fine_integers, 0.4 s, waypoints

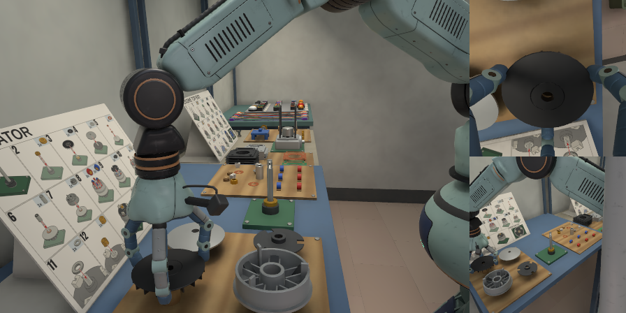R 405 469 53, 0 1 -100, 42 91 1, 100, tips 0 -59 147, 50 28 147, -50 28 147. Base. Camera 97 789 342, 48 -83 -27, -87 -49 -4
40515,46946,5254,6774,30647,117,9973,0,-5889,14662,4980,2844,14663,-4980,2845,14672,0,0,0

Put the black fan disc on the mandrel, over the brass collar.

39855,33707,11208,6776,30659,97,8510,0,-5734,14664,4603,2631,14681,-4705,2749,14692,0,0,0
